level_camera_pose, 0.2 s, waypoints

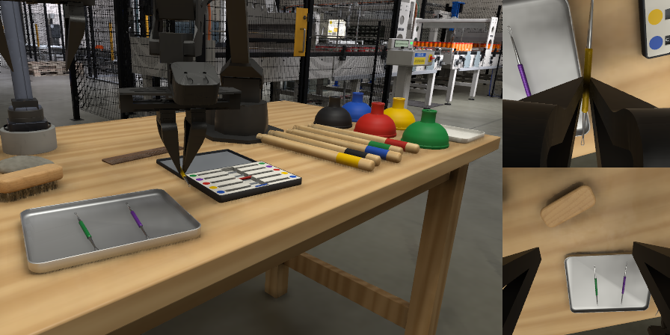R -290 42 589, -1 100 2, 85 0 52, 66. L -88 168 534, 0 100 1, 95 0 33, 4. Camera 234, 1 30 95, 100 -3 0
R428510397499600502585500552066 L478542383500600501595500533004

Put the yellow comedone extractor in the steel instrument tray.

L474544379500600501588500547000
